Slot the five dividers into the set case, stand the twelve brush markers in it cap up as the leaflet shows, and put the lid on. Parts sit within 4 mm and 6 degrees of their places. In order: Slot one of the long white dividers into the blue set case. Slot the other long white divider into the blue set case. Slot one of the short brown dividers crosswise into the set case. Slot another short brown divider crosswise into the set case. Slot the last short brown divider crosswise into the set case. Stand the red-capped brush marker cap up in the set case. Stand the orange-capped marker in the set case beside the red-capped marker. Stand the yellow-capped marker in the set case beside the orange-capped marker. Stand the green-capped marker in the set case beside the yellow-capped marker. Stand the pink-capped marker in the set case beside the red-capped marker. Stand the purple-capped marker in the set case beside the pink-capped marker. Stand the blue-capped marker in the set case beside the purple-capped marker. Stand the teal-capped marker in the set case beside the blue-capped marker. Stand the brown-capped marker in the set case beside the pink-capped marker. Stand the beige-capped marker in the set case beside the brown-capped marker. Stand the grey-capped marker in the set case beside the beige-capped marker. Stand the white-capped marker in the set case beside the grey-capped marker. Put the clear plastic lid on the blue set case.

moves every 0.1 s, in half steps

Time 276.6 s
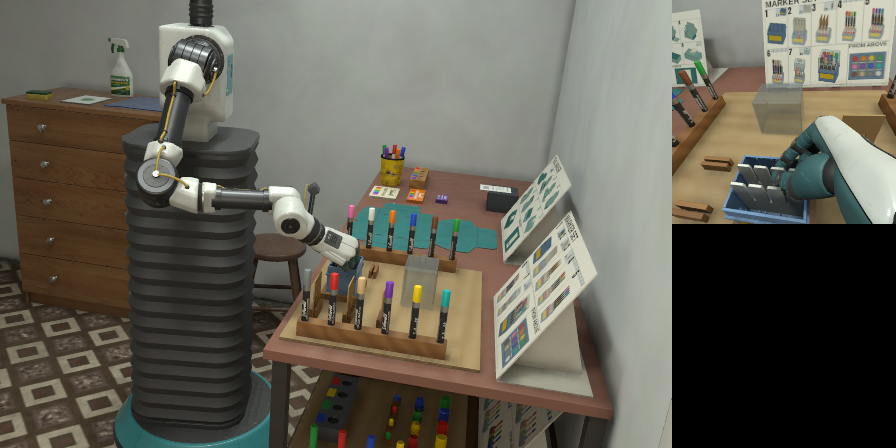C519 R523651641524574563594500465000t515540625i516555626m506544569r490541561l479539556e408605626

R504486499t500496500i500504500r500500501
R503472500t500492499i499507499m500500501r500500502l500500501
R499462498497500502500i499505499m500500502r500500502l500500502
R490464490490498503500t500496500i499503500
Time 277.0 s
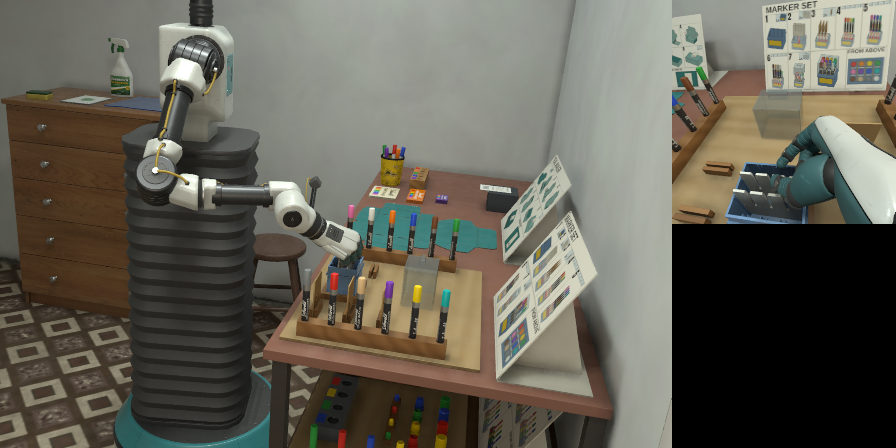C519 R523646641523574563594500465003t515534624i516560625m506544570r491541563l479539557e408602623

R482472479481498504500t500499500m500500502r500500502l500500502
R476484468472498506500m500500502r500500502l500500502
R470494463464498509500i500499500m500500502
R467500459463498510500m500500502
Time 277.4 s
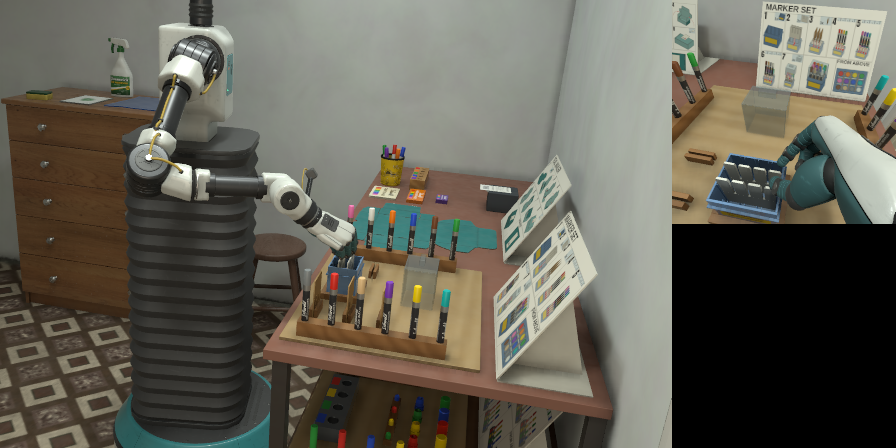C519 R518643633519586548594498466005t515533624i515561626m506544572r491541565l478539559e405594616

R466500458463498510500m500500502
R468500457463496510500
R468500457460496510500
R469502458462498509500
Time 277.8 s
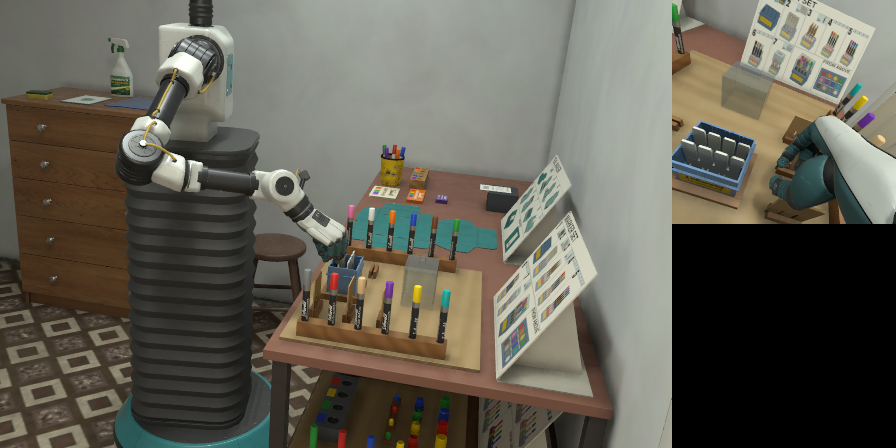C519 R511644623512597523595496469004t515533624i515560626m506543574r491541565l478539559e402586611

R469504461464498509500
R473510467470498510500
R481518477478498507500
R490528487487500502500
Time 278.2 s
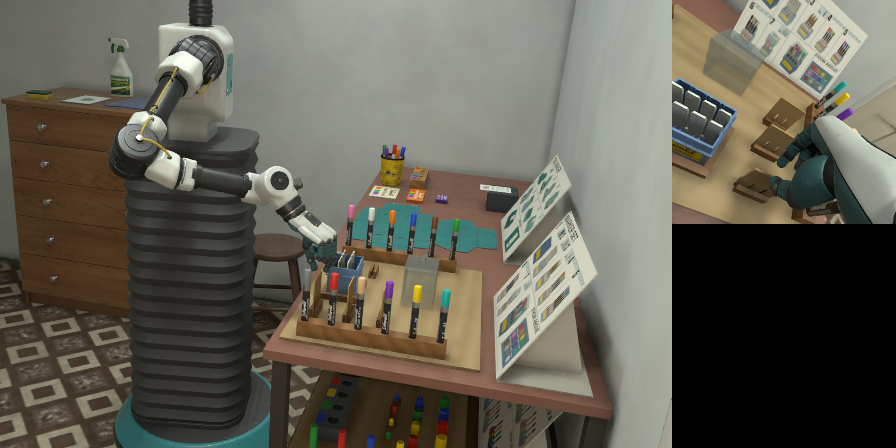C519 R505646615506600503596495471004t515533624i515560626m506543574r491541565l478539559e400584610

R496532495494500502500
R501522502
hold
hold
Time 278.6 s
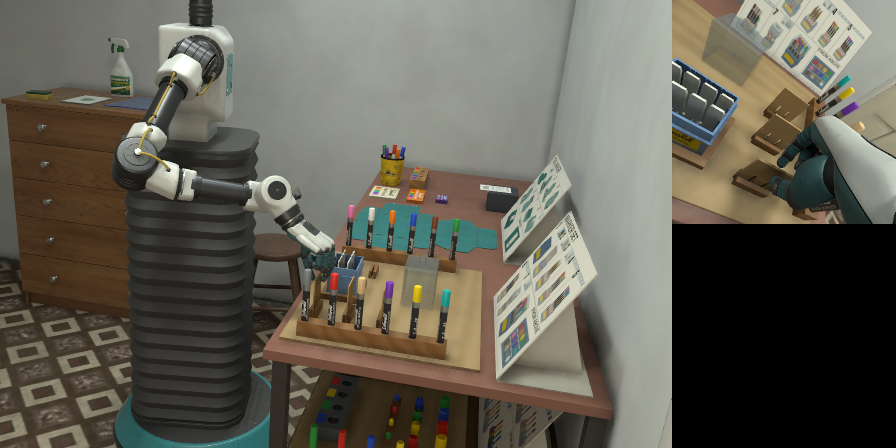C519 R504652614505600499596495472004t515533624i515560626m506543574r491541565l478539559e399591616

hold
Rt500505500i501494500
hold
Ri501494500
Rt500504500i501494499
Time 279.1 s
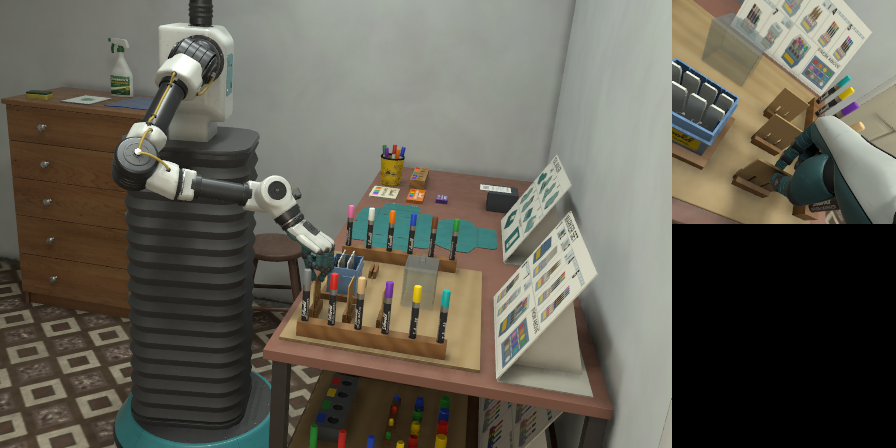C519 R504652614505600499596495472000t515537624i516556626m506543574r491541565l478539559e399591616

Rt500504500
Rt500501500i500498500
Rt500504498i500496498m500500499r500500499l501500499
Rm500500497r499500498l501500498
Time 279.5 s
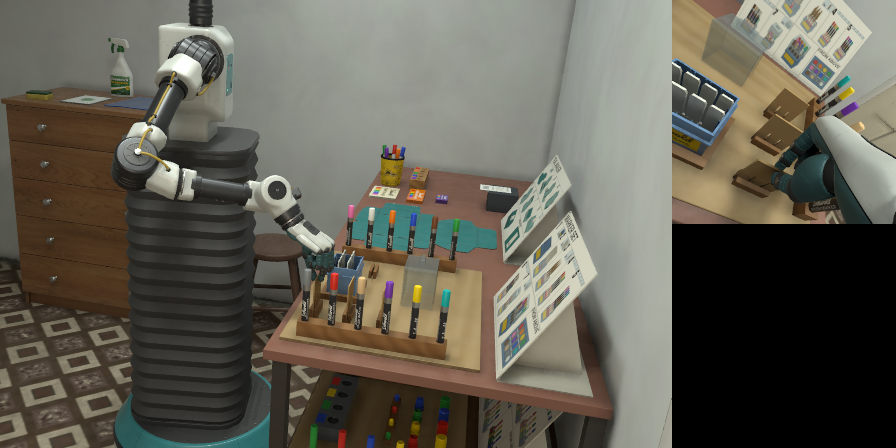C519 R504652614505600499596495472000t515538625i516554626m506543574r491541565l478539559e399591616

R501490502t501506498i501494498r499500497
R501474502m500500497r500500497l500500497
R505462504m500500497
R508462504500498500500r500501498l500501498
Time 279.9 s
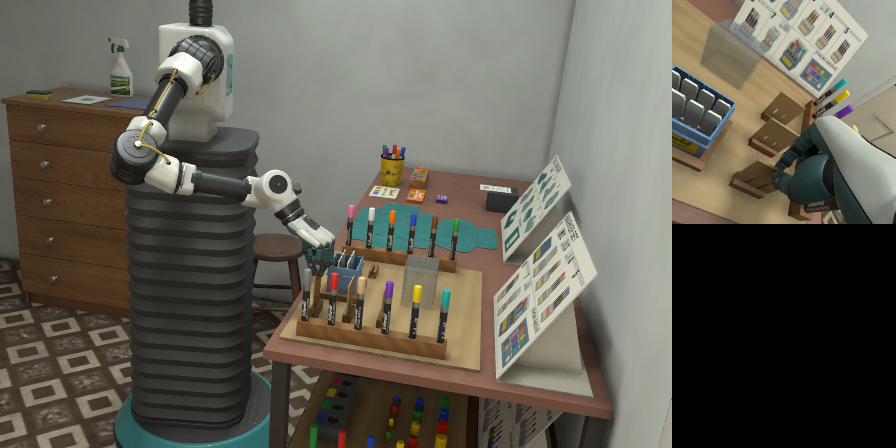C519 R504649614505600499596495472000t515539624i516553626m506544571r490541562l479539556e399586611

R522458506500492500500
R540448507500484500500
R560436510500480500500
R571428512500476503500
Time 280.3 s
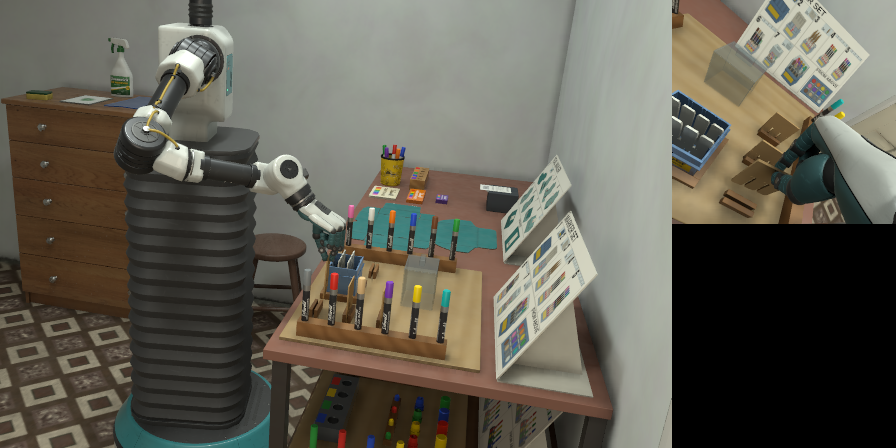C519 R510639614505600499598494479000t515539624i516553626m506544569r490541561l479540555e406579606

R572428516500472503500
R561436519500468500500
R543452525500466500500
R521474529500464500500
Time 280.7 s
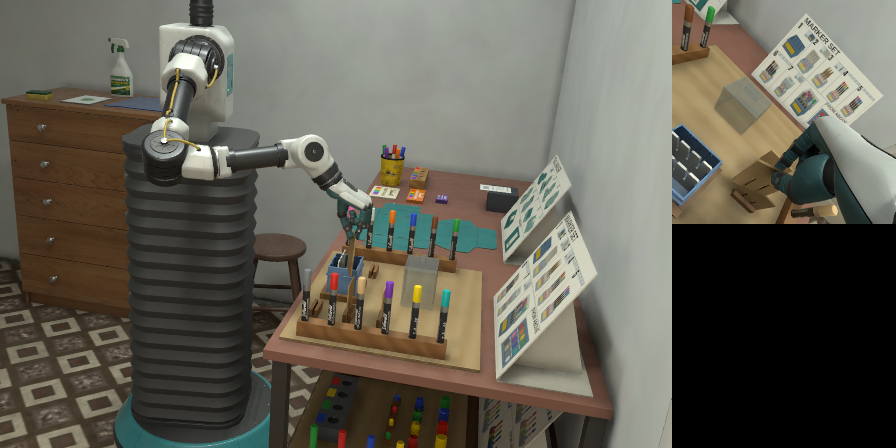C519 R523626618505600500600495500000t515539624i516553626m506544569r490541561l479540555e418586609

R505488534499462498500
R498496534499462498500
R496496535502464499500
R498498534502464499500
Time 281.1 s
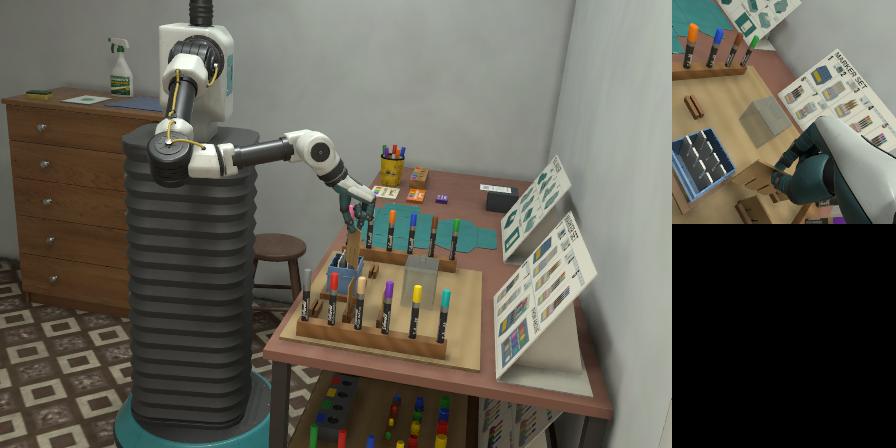C519 R525624625505600502595495530000t515539624i516553626m506544569r490541561l479540555e420586609

R498498534500462500500
R498498534500462500500
R496498535500464500500
R496498535500464500500
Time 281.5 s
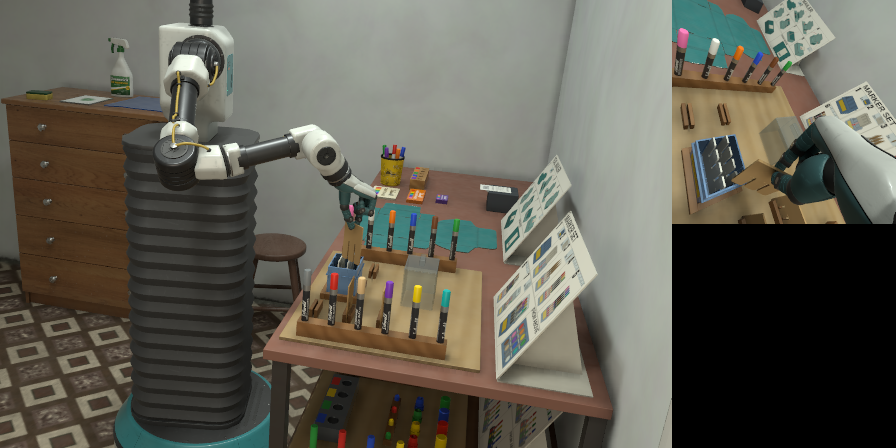C519 R524624631505600503585495552000t515539624i516553626m506544569r490541561l479540555e424588611

R496498535500462500500
R498498534500462500500
R498498534501464502500
R496498535501464502500
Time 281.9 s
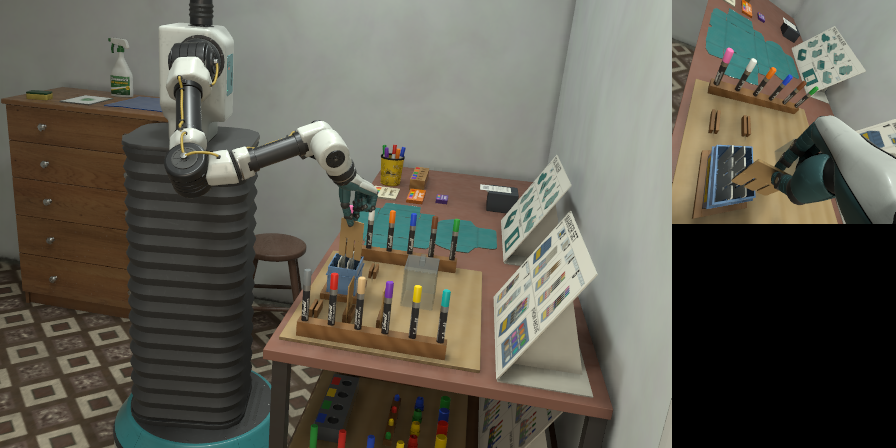C519 R523624639503600504566495575000t515539624i516553626m506544569r490541561l479540555e430593616

R496498535498464501500
R496498535498462501500
R498498534500462500500
R499500536500466500500
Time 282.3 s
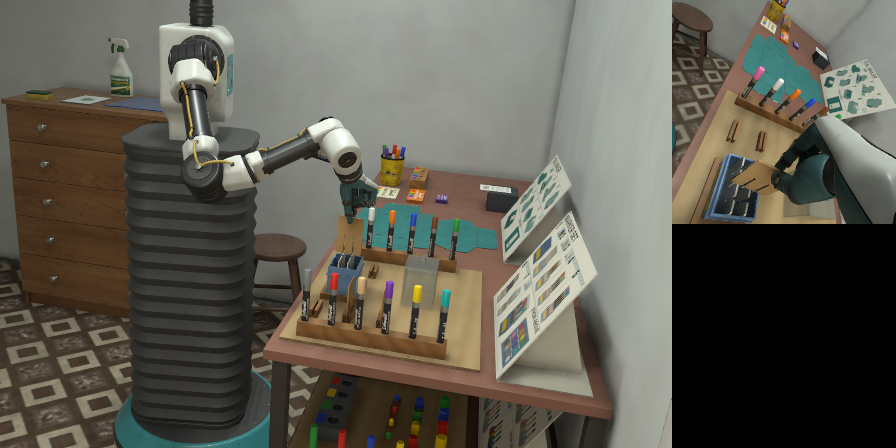C519 R523624646502600504543495590000t515539624i516553626m506544569r490541561l479540555e438599623

R501502534500472500500
R503506530500478500500
R503504520500486500500
hold
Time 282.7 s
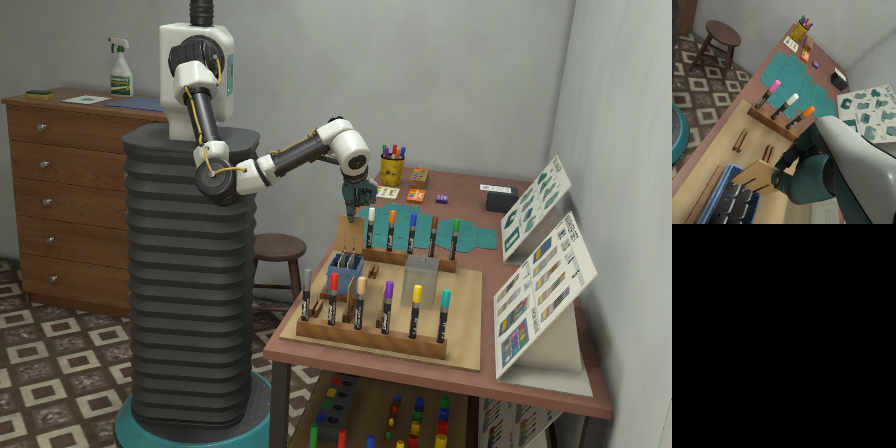C519 R523626651502600505528495596000t515539624i516553626m506544569r490541561l479540555e444603630

hold
hold
hold
hold
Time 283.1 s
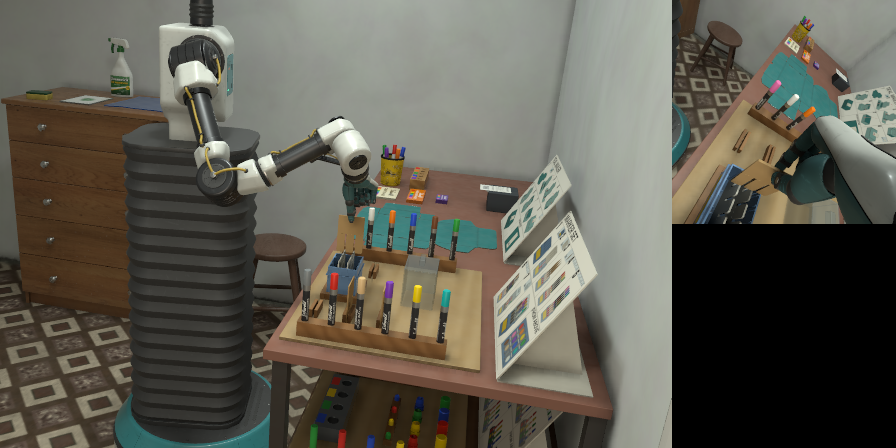C519 R523626651501600505527495596000t515539624i516553626m506544569r490541561l479540555e444603630

R497496502
hold
hold
hold
R498498504503502500500
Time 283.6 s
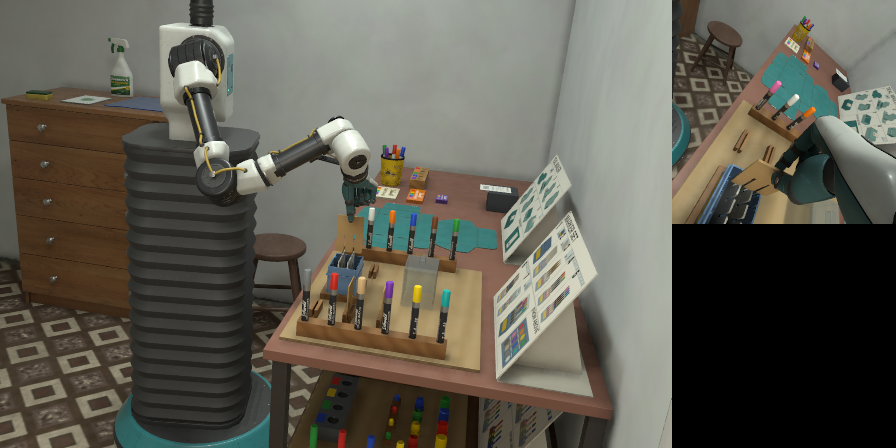C519 R523626651501600505527495596000t515539624i516553626m506544569r490541561l479540555e444603630

R498498504508504501500
R497498502508504501500
R498498501
R498502504
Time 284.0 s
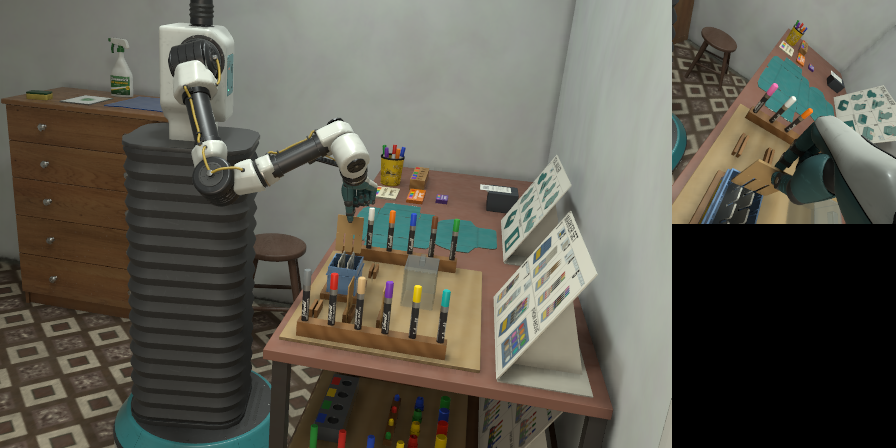C519 R523626652501600509529491595000t515539624i516553626m506544569r490541561l479540555e442602628

R499506506
R500508503
R498508501
R498510501
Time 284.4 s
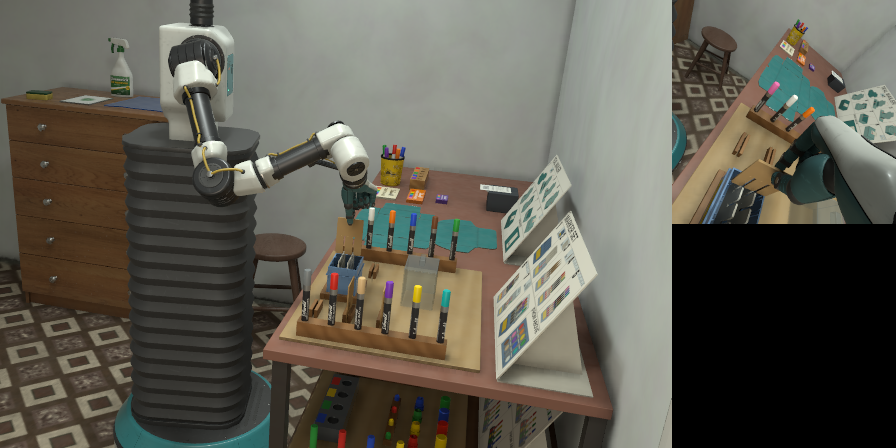C519 R523628652501600509529491595000t515539624i516553626m506544569r490541561l479540555e442603629

R498510501
R500508503
R500508503
R500508503
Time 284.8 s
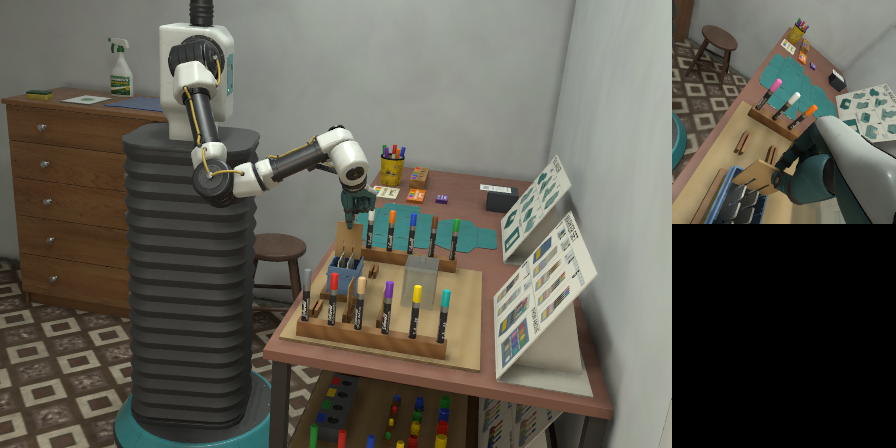C519 R523631652501600509529491595000t515539624i516553626m506544569r490541561l479540555e442604630

R500508503
R500506503
hold
R498498501
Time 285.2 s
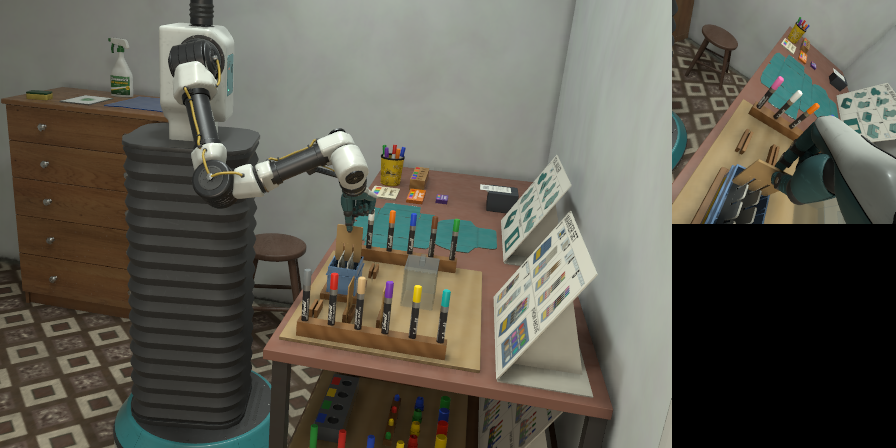C519 R523632652501600509529491595000t515539624i516553626m506544569r490541561l479540555e442604631

hold
hold
R498508501
R498520501
R500532503
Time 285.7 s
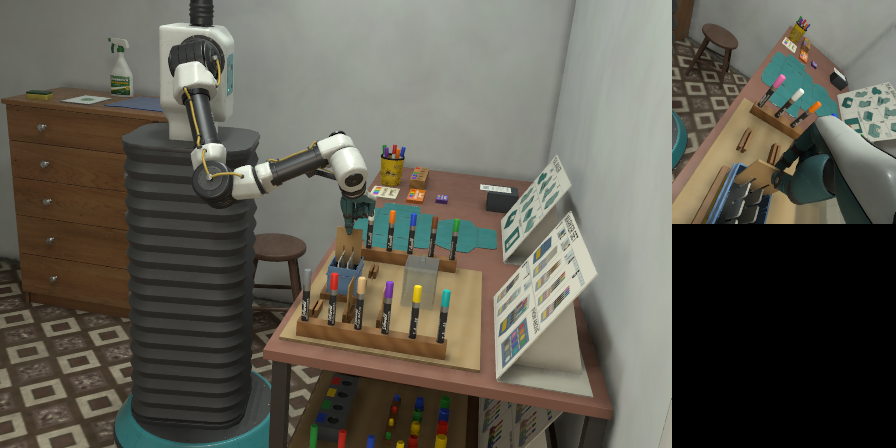C519 R523635652501600509529491595000t515539624i516553626m506544569r490541561l479540555e441605632

R500538503
R500540503
R498540501500502497500
R498536501
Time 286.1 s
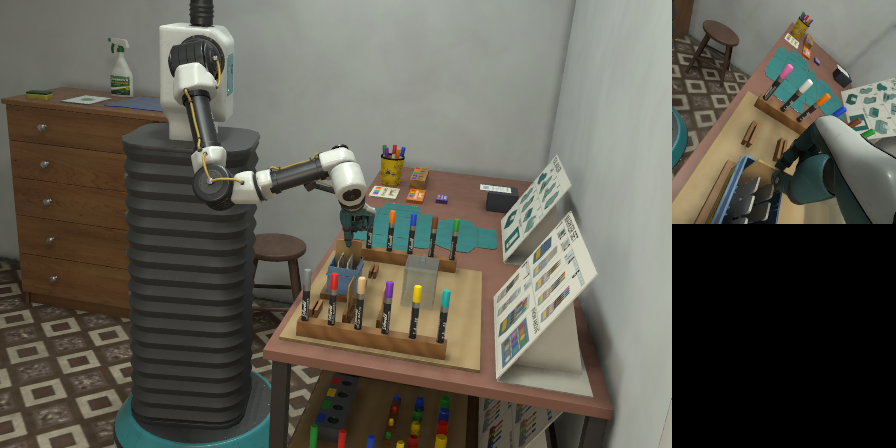C519 R523643652501600510530490595000t515539624i516553626m506544569r490541561l479540555e440608635

R498534501
R500526503
R500520503
hold
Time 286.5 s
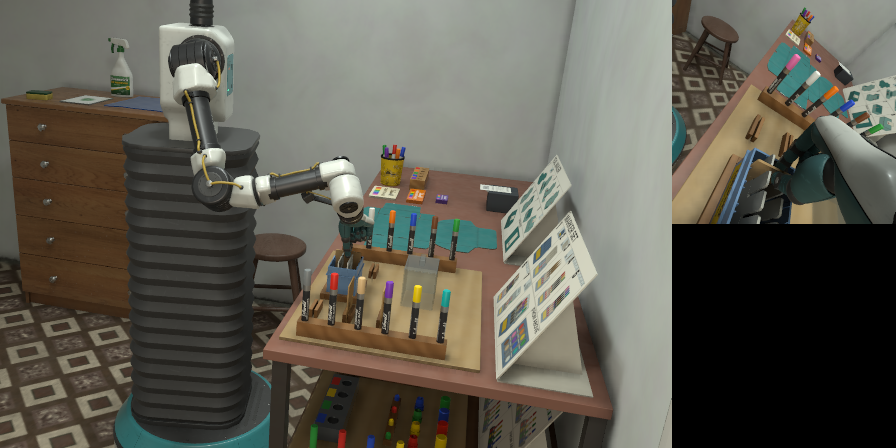C519 R523650652502599510530490595000t515539624i516553626m506544569r490541561l479540555e440609637

R498500501
hold
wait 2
Rt500502499i500497499
R500494503t499500500i500499500
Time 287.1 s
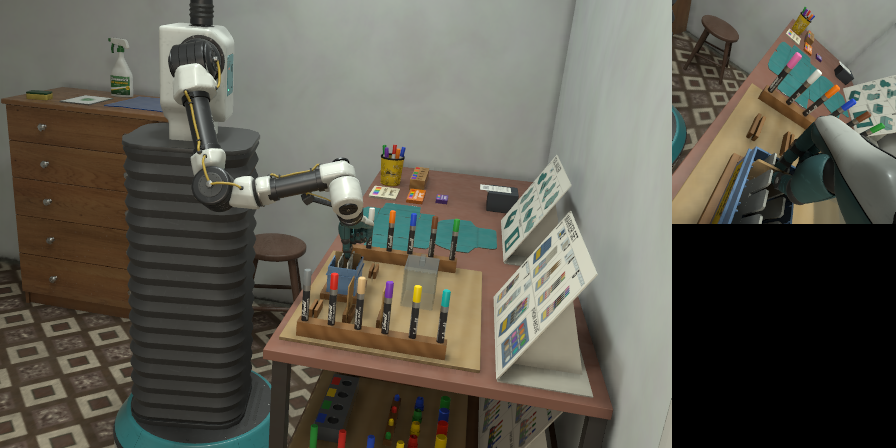C519 R523650652502600510530490595000t515539624i516553626m506544569r490541561l479540555e440609637

R500490503t500498500i500502500
R500484503t500496500i499504500
R498472501t501494500i499509500m500500501r500500501l500500501
R499464498500502500500i499512499m500500503r500500502l500500502
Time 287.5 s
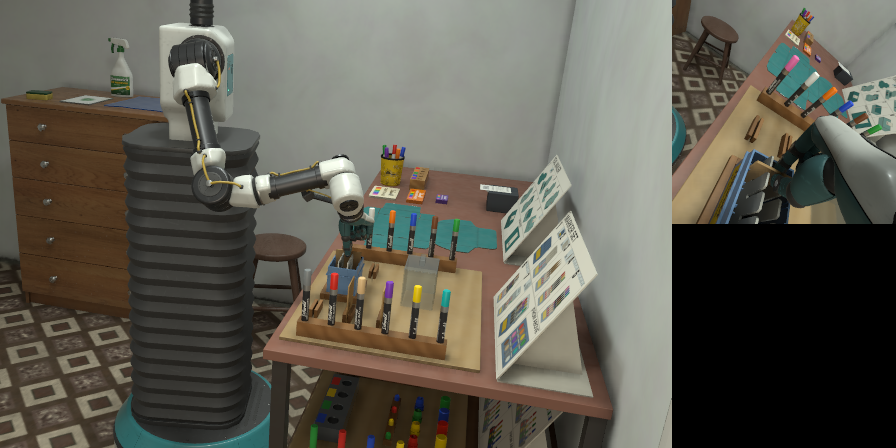C519 R523649652502600510530490595000t515536624i516553626m506544569r490541561l479540555e440609636

R500464493500510500500t500498500i499508499m500500504
R499472486498518501500i500502499m500500502r500500502l500500502
R498484477498528501500t500501500m500500502r500500502
R497494470500534500500i500498500r500500502
